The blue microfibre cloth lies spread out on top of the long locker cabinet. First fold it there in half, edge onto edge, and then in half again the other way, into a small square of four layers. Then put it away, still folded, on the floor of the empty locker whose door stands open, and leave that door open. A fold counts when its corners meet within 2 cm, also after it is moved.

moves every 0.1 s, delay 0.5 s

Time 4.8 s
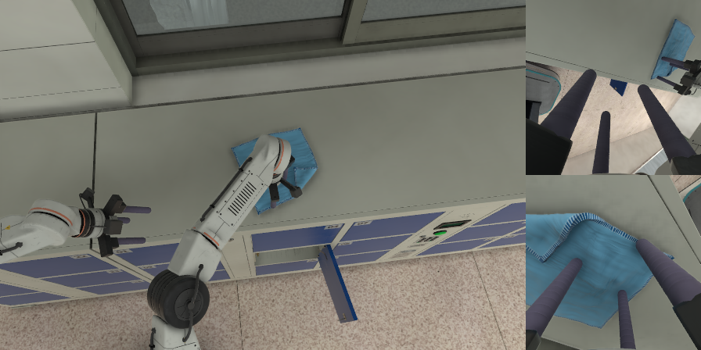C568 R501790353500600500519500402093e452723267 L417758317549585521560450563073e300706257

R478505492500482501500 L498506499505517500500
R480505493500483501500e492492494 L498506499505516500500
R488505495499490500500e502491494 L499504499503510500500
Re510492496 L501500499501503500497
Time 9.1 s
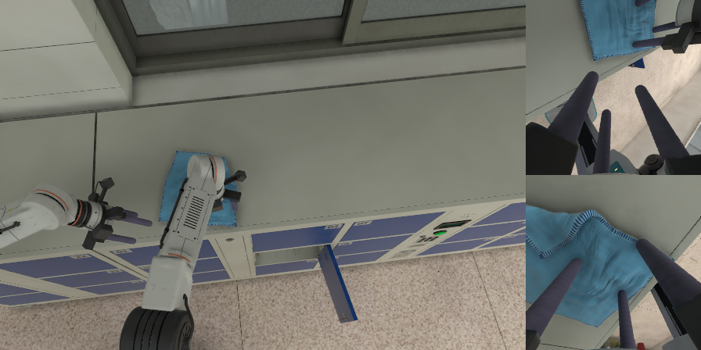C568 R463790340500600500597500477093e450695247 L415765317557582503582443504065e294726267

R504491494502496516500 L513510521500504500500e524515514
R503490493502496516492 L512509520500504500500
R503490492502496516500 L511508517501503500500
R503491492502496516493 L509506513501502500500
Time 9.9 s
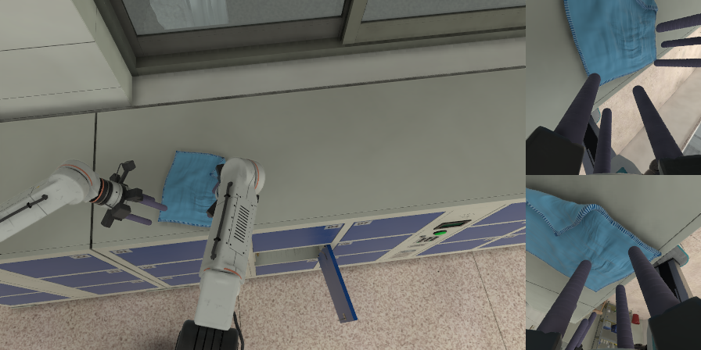C568 R465779337466594504593535487063e474692239 L424772332557582497582443497058e309732275

L498499499
hold
hold
hold
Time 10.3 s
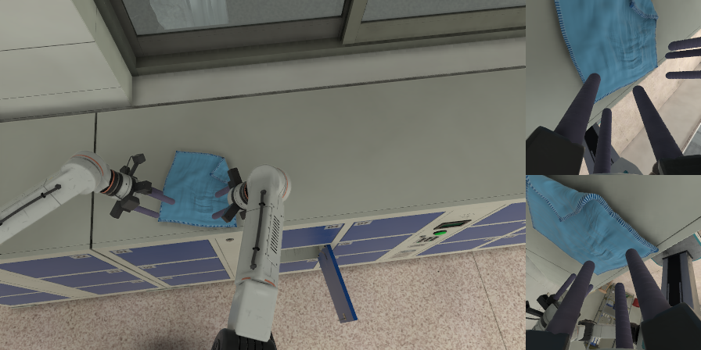C568 R467775334445584505583555493056e488695236 L428775337557582495582443494057e315735277

hold
L498499498
L497498498
hold
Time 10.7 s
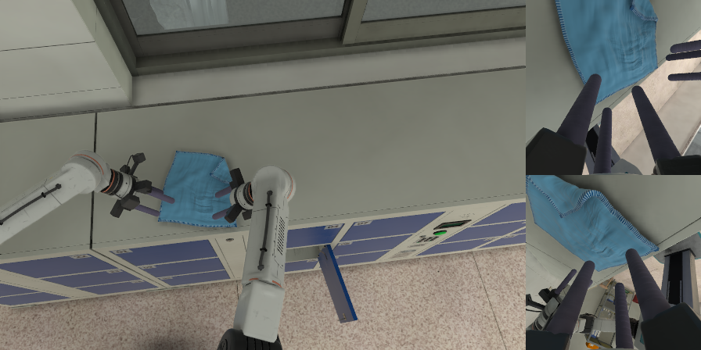C568 R467775334443582504582557494056e490696236 L427775337557582496582443494055e315735277

hold
hold
R500508499500498500500 L501509498500499500500
R501518500500497500500 L503518497500497500500
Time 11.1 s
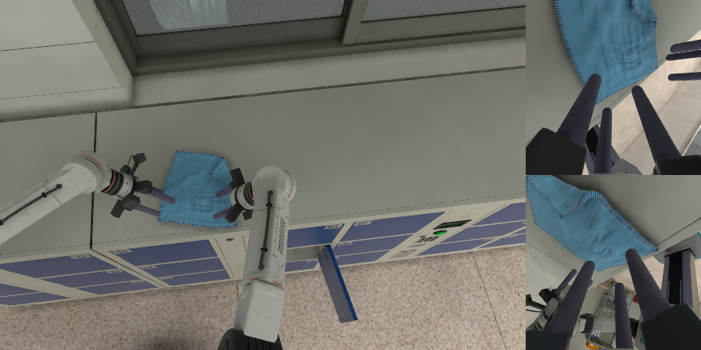C568 R467775334443582504582557494056e490696236 L428775337557582496582443494055e315735277

R502523500500497500500 L503523498500496500500
R502523500 L502523498500497500500
R501519499501499500500e498509511 L501519498e499513503
R499513498500499500490e497507509 L499513498500500499491
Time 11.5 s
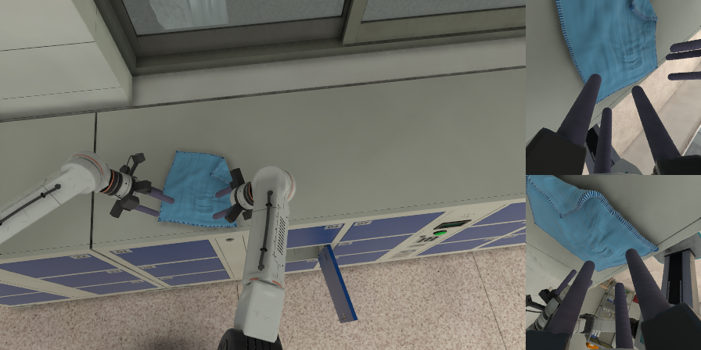C568 R467775334443582504582557494056e490696236 L427775337557582496582443494055e315735277

R499506499 L498506499
R500505500500500499482 L498505500500500500481
R501505501 L499505502
R501504501500500500490 L498504502500500501491
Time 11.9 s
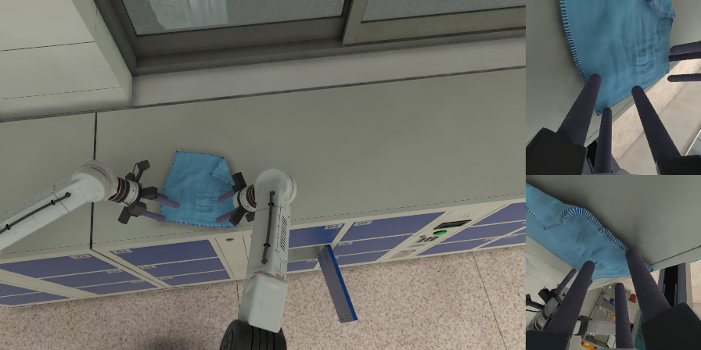C568 R468785334443582502582557497056e491700240 L429785336557582499582443498055e314737278

R502504502 L497504502
R502504502500500500490 L497504502500500500490
R502505501 L497504503
R501504501500500500484 L497504502500500500492
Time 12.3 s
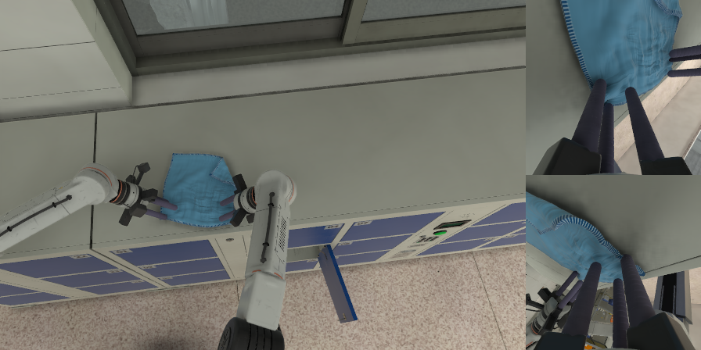C568 R468787334443582501582557498036e491701241 L428787336558582499582442498035e313740278

R502505501 L497505502500500501492
R502504501 L497504502500500501495
R502504501 L497504502500500501495
R501504501 L498504502500500501495
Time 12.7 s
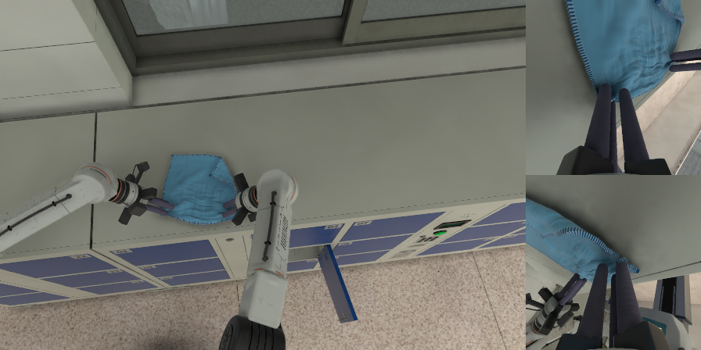C568 R469788335443582501582557498016e491702242 L428788337558582499582442498016e313740278

hold
R500502500 L498502500
R500496500 L498496500
R500489499 L499489500
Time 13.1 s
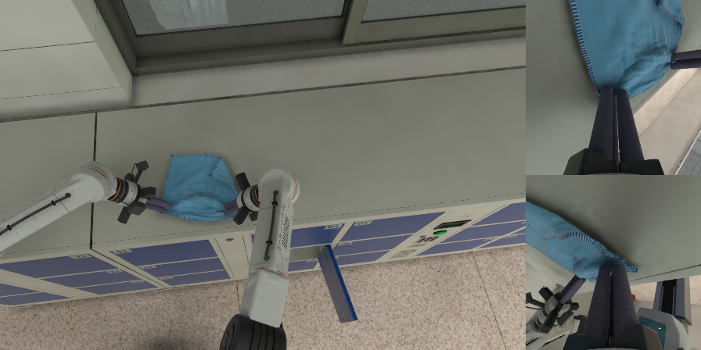C568 R470788336442582502582558499009e492703243 L427788338558582499582442498009e312741278

R499481498 L499481499500500500500
R499476497 L499476497
R499479498 L498479497
R499487499 L499487498
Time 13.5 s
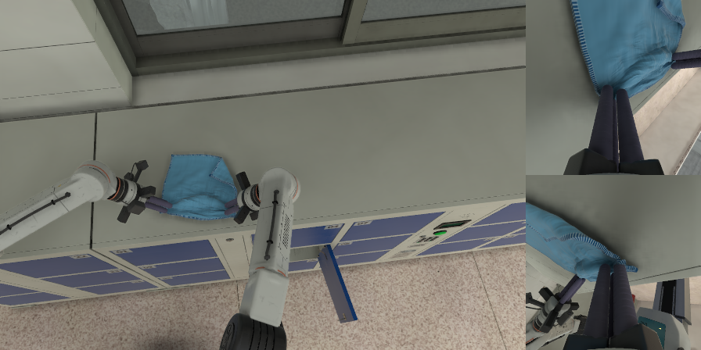C568 R470788336442582501582558499009e492704243 L427788339557582499582443498009e313741278

R499494500 L499494500
L499498500
hold
hold
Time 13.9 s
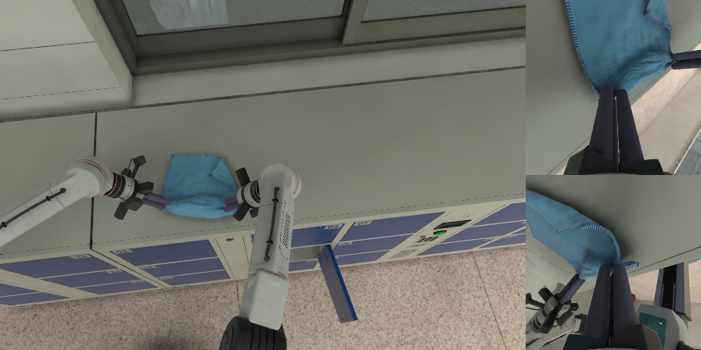C568 R471781336443582502582557498009e491701241 L427781339557582499582443498009e313737278

hold
hold
hold
R499498499
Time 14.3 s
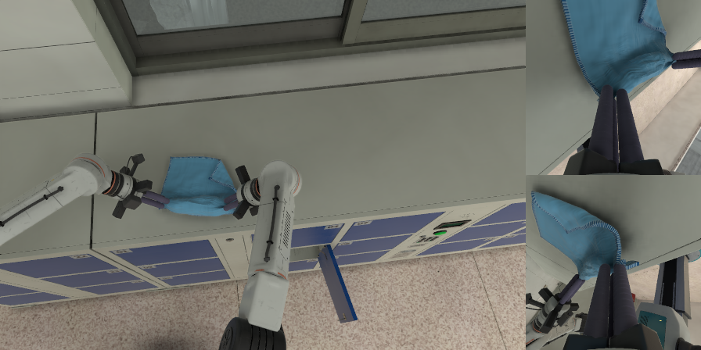C568 R471779337443582501582557498009e491701241 L427779339557582499582443498009e314735277

hold
hold
hold
hold
hold
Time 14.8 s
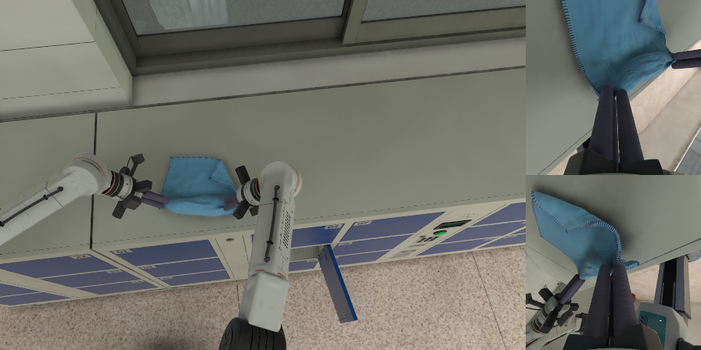C568 R471778337443582501582557498009e491701241 L427778339557582499582443498009e314735277

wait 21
R498489495 L498489494
R497478491500498499500 L498479488500498500500e497493497
R496468486500497499500 L497470481500497500500
R495464484500497500500 L497466478500498500500
R496462483 L498464479500498500500
R498463482499498500500 L499464480
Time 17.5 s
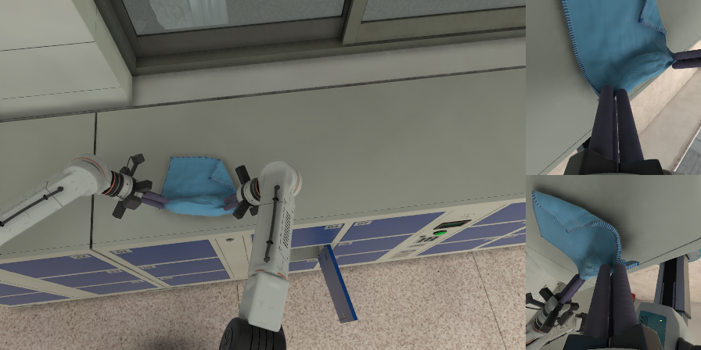C568 R471778336443582501582558498009e491701241 L427778339557582499582443498009e314735277

R499463482 L499464480500499500500
R499463481 L499464480e500485493
R499465480 L499463479e502486493
R499472484 L499467482e503487494
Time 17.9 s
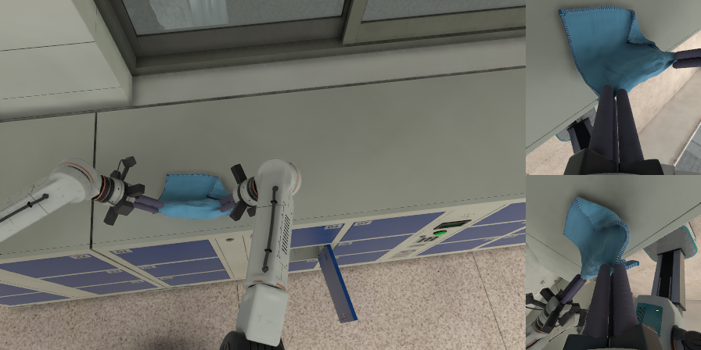C568 R469764331443582500582557501009e491696235 L426765331557582501582443501009e310729274

R498497498 L499492496
R498522515 L499520513
R498532527 L499532526
R498529531 L498530530
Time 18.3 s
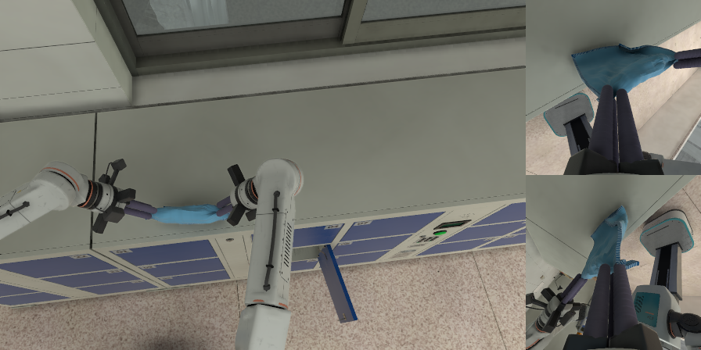C568 R469748323443582499582557502009e491690227 L426749322557582502582443502009e308720270

R498524529501500500500 L498525529
R498521528 L498522529
R498521529 L498522530
R498524530 L498524531e518522512
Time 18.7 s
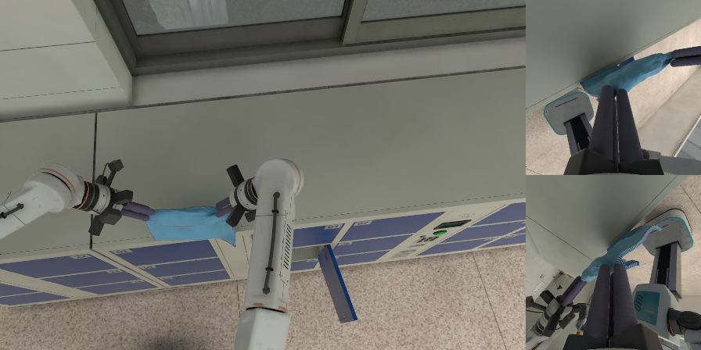C568 R469750325443582498582557502009e491690227 L426749323557582502582443502009e309719269

R498525530 L497525531e519523512
R498524529 L497525529
R498520522 L498520523
R498515515 L499515516
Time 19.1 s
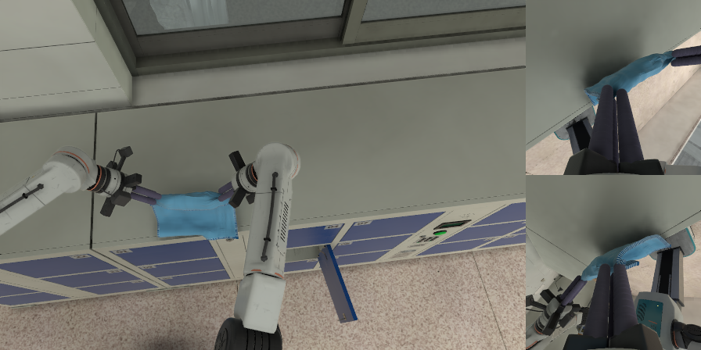C568 R469761339443582498582557502009e489700241 L426761337557582501582443502009e314726274

R499507506 L499507507
hold
hold
hold
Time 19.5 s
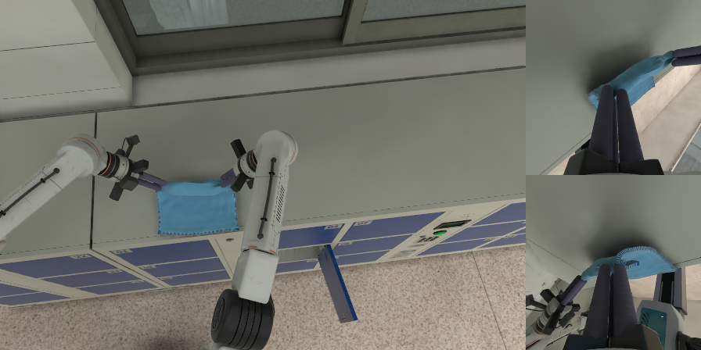C568 R469772353443582497582557502009e486714255 L425773351557582501582443502009e321734278

hold
hold
hold
hold
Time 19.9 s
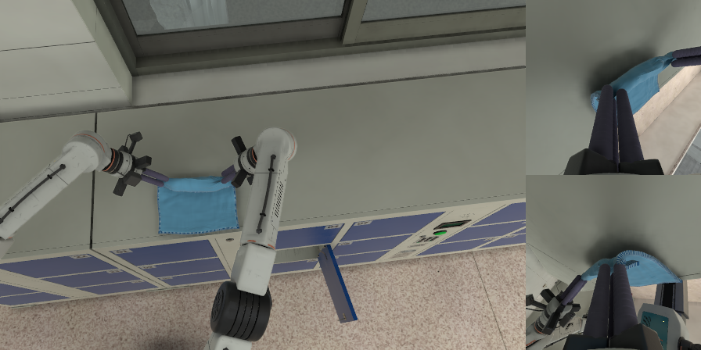C568 R468775356443582498582557502009e485721260 L425776354557582502582443502009e324737279

hold
hold
hold
hold
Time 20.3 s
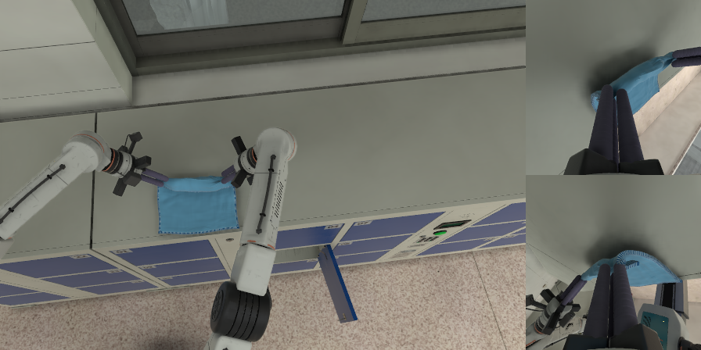C568 R468775356443582498582557502009e485721260 L425776354557582502582443502009e324737279

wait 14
R498499497 L499499497
R499501490 L499501489
R501503481500499500500 L499503481500499500500
R502504473e505479484 L499504473
R502506469500498500500 L501505469500499500500
R503507470 L501507469500498500500
R503509473500498499500 L501509471e484502497
R502512480 L500512478
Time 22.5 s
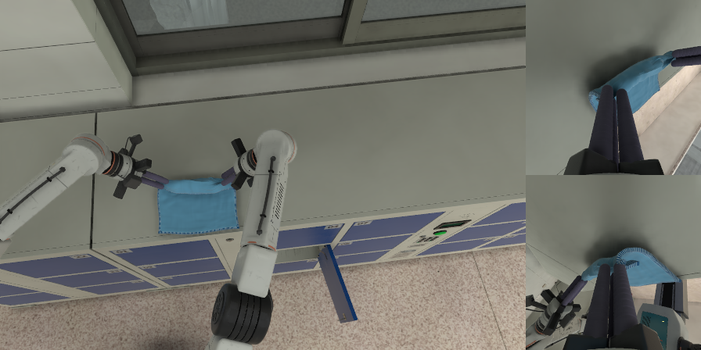C568 R469776354443582498582557502009e485719258 L425777352557582502582443503009e322737279

R501514487 L499515485499500500500
R500515493 L499515492
R500512496 L499513496
R500506497500500500500 L499507497
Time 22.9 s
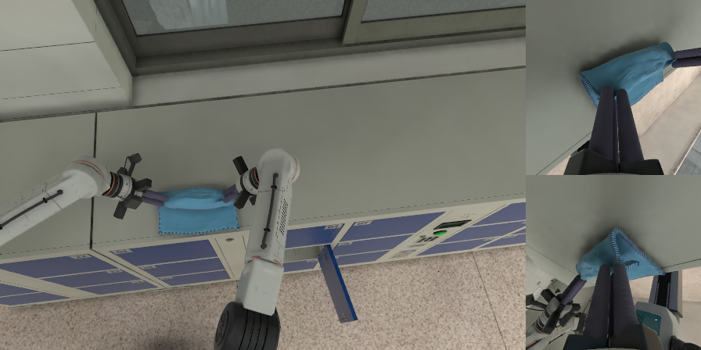C568 R470780341443582497582557504009e489708248 L426780339557582504582443504009e313734277

hold
hold
hold
R499499498500500500510 L499499499500500500510
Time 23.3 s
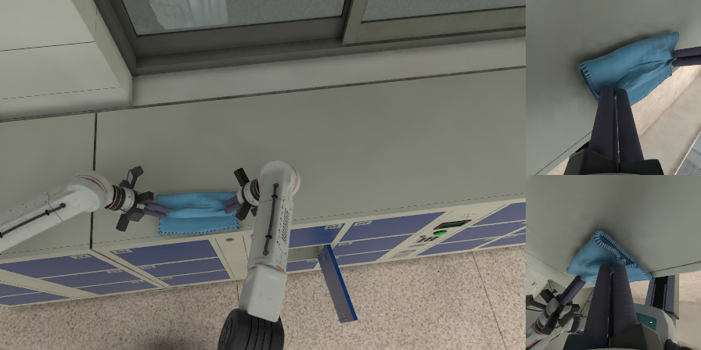C568 R471786337443582496582557505009e491705245 L426786334557582503582443505009e308736276

R498499497500500500519 L500499498500500500519
R498498496 L500498496
R498497495500500499523 L501498494500500500524
R498498494 L501498495
R498498494500500500510 L501499495500500500510
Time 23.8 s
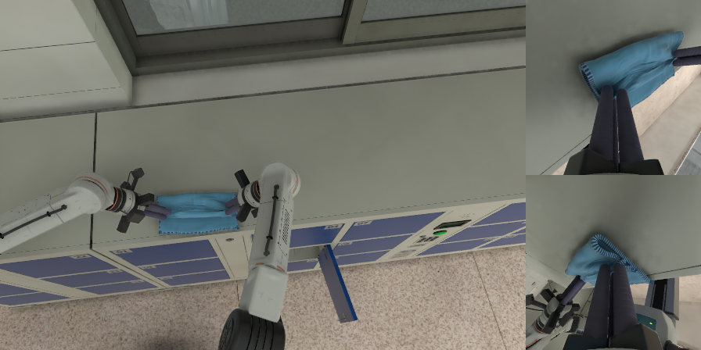C568 R471787336443582497582557505009e491705245 L426787333557582503582443505009e308737276

R497498494 L501498494
R498498494500500500510 L501498495500500500510
R498498494 L501498495
R498498494 L501498495
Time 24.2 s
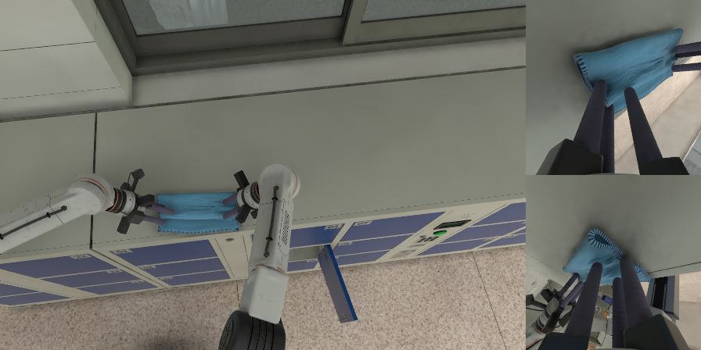C568 R470786335443582497582557505036e491704244 L427787332557582503582443505037e308736276

R498498495 L501498495
R498495496 L500495496
R498487498 L500487497
R499480499500500501503 L498478499
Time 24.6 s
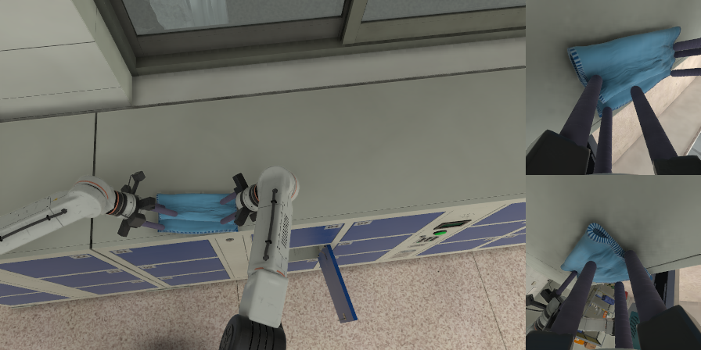C568 R470786333443582497582557505055e491702242 L428786330557582503582443505056e308735276

R500477501500500506500 L493469503
R502478504499500511507 L488465507e500493497
R505483506499500515500 L487470509e500496498
R505488507499500516503 L488480508e501497499
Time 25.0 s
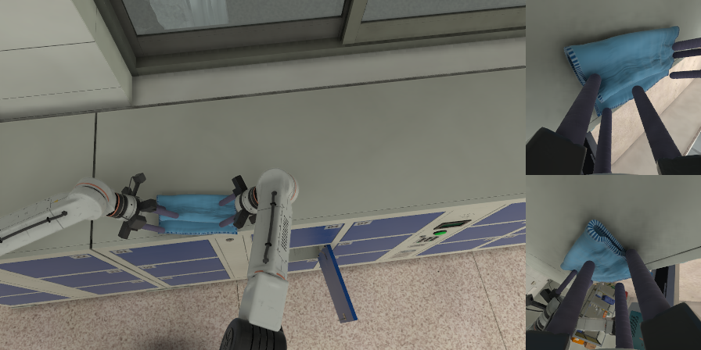C568 R469785331443582497582557505056e491701240 L428785329557582503582443505056e307734275

R505491507499500516500 L493489504e501499500
R504492505499500515500
R502495502500500509500 L498499498
hold
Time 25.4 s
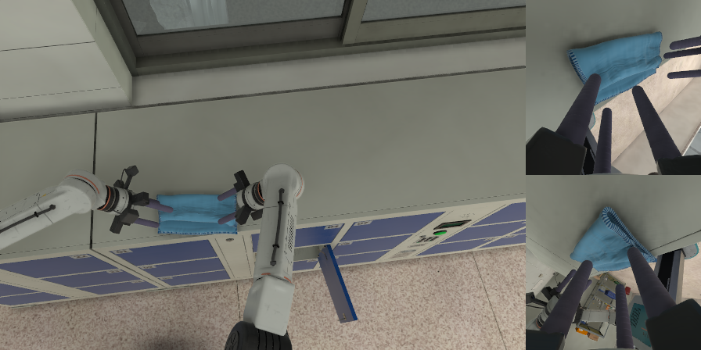C568 R470776332436577496577564504063e495703240 L426773330557582504582442505056e307730274

R497497498
hold
hold
hold
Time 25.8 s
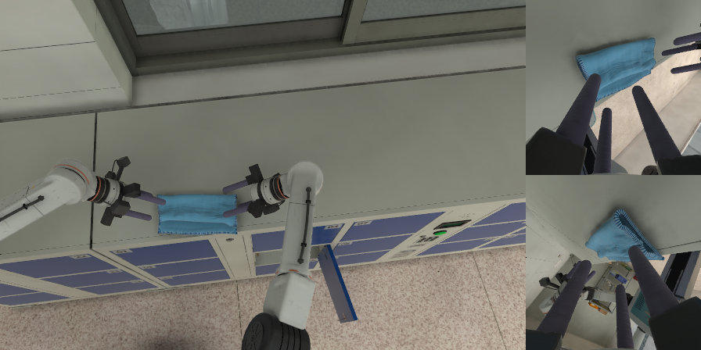C568 R473772336420560495559580503066e503714244 L423768333557582503582443505056e307728273

R499500499 L500500499
hold
L499499499
hold
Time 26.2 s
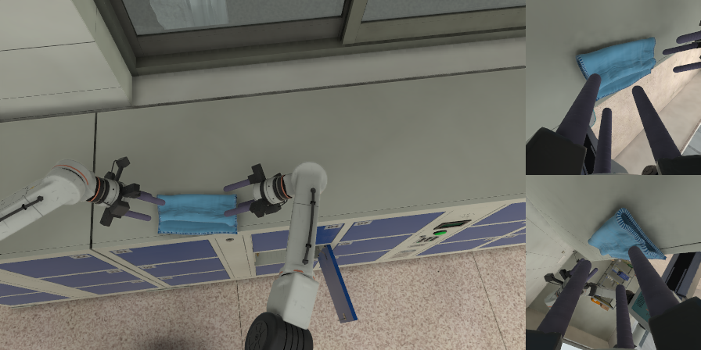C568 R473771336418558495558582504066e504715244 L423768332557582503582443505056e307728273

L499499499
hold
R498502498500500499493 L501503500500500500496
R495507496500501497500 L503510501
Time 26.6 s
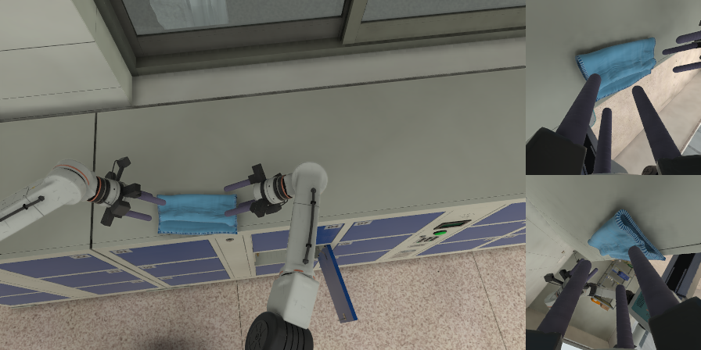C568 R473772336418558495558582504066e504715244 L423768333557582503582443505056e307728273

R491513495500502494481 L507519503500501500490
R489519494501502492500 L509526505501502500500
R490520494501502493497 L509528505500502500500
R494517496500501495500 L506525503
R498513497 L503519501
R499510498 L500513500501500499500e501513504
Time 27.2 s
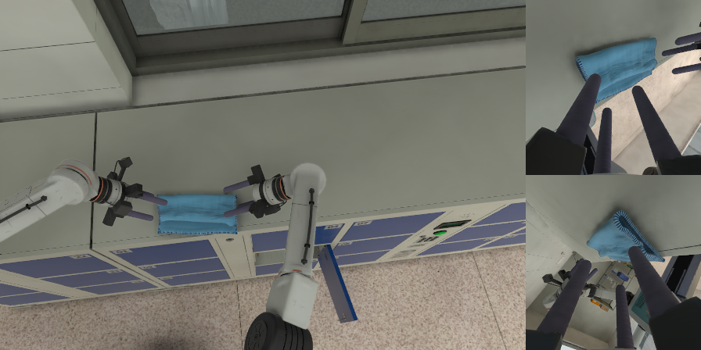C568 R472774335419559495559581503062e504714243 L424770333557582503582443505053e308729274

R499506499500500500491 L499509499501500499488
R499503499 L498504499
R500501500500500500490 L497502500500500500479
R501501501 L497503501
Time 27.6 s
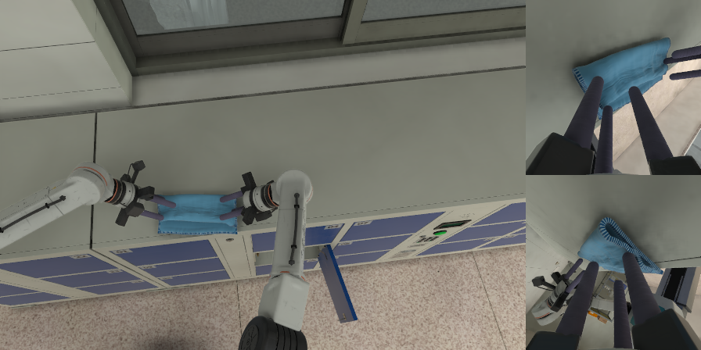C568 R469782334425567498567575502044e501709242 L428782335557582501582443503046e312735277

R501501502500501500491 L497502502500500500490
R500501502 L496501502
R500501501501500499484 L496501501500500500492
R500501501 L496502501500500501492
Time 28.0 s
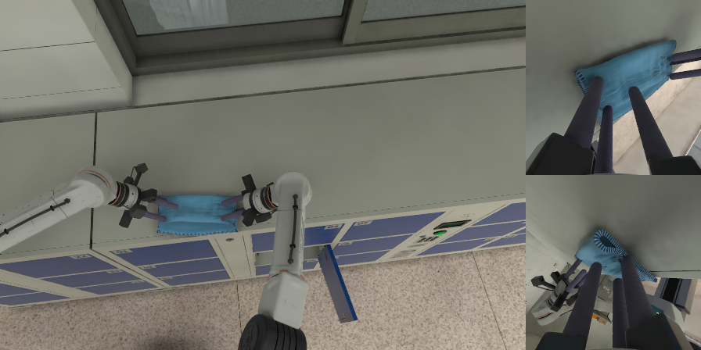C568 R469785334426567497567574502035e501710243 L428786336558582502582442503045e311738277

R500501501500500500500 L497502501500500501495
L498501501501500500495
R500500500 L498501501501500500495
R500499500 L498500500500500500500
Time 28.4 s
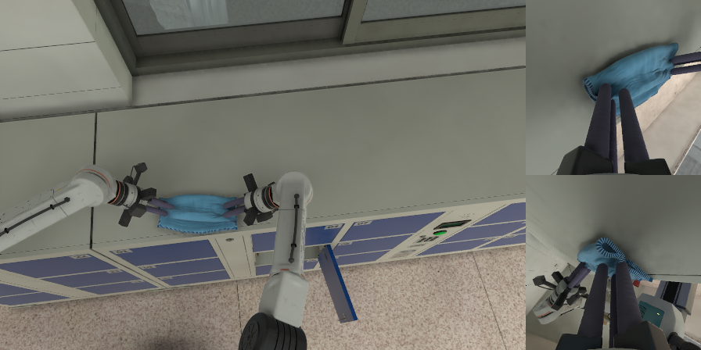C568 R470786335425567498567575501016e501712243 L428787337558582502582442503016e311738277

R500496500e495500505 L498497500
R499492499e495498503 L498492500
R498487498 L498487499
R499482498 L499483498
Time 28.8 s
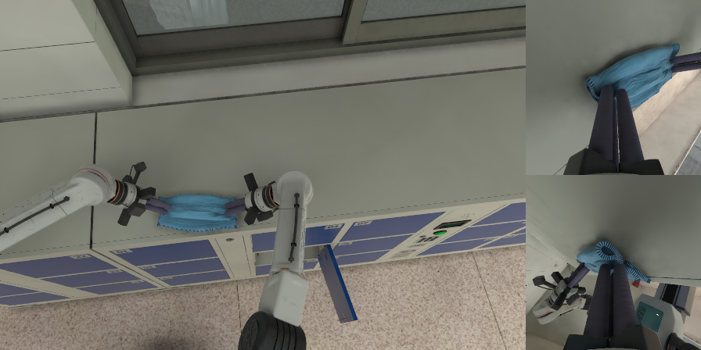C568 R470787335426567498567574502008e501712244 L427787337557582502582442502009e311738277

R499482498 L499483498
R499487498 L499487499
R498493499 L499492499
hold
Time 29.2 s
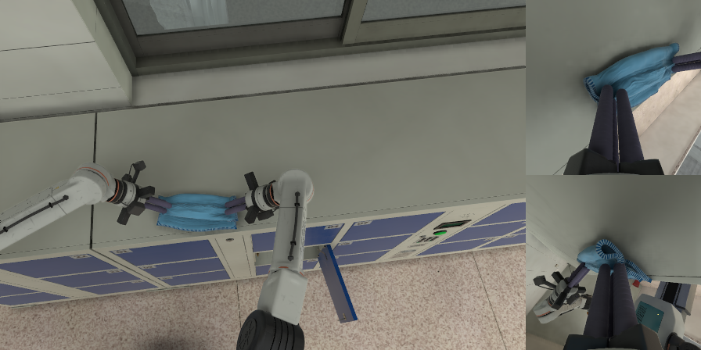C568 R470785336426567498567574502008e500711244 L427786338557582502582443503009e311738277

hold
R499498499
hold
hold
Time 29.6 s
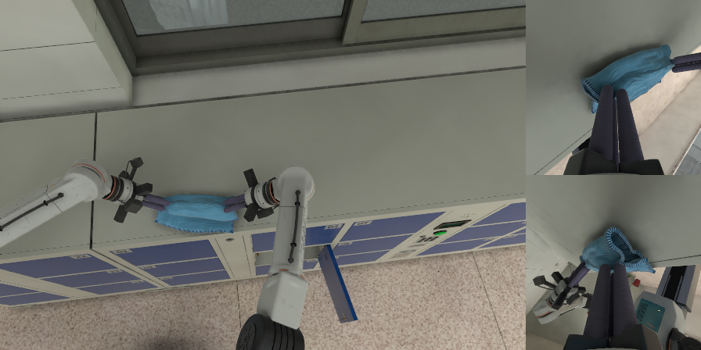C568 R470779335426567498567574502008e500709243 L427780338557582502582443502009e312735277

hold
R499498498 L498499499
hold
hold
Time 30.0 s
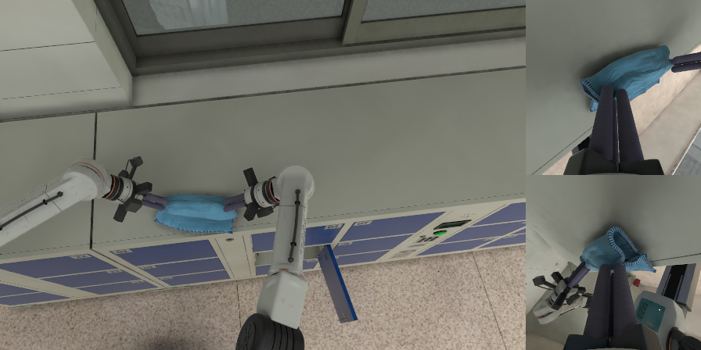C568 R470779336426567498567574502008e500709243 L427779338557582502582443503009e312734276

hold
hold
hold
hold
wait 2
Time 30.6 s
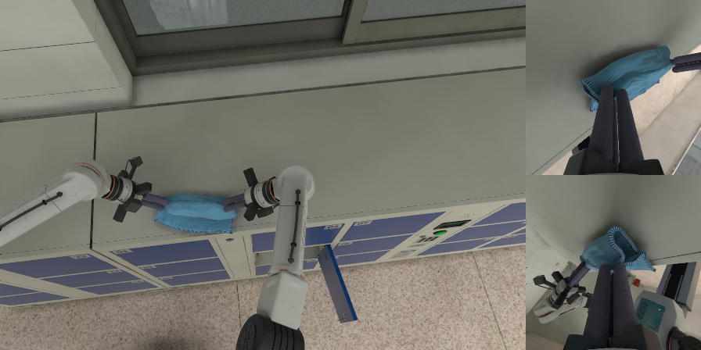C568 R470778336426567498567574502009e500709242 L427779338557582502582443503009e312734276

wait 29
R498491495 L498491497
R498484490 L498485496
R499488481 L498491491
R499497476 L499503489
R500508484 L499513496
R500516495 L499517504e504514506
R499521504 L499518508e505515506
R499520507 L499516507e505512505
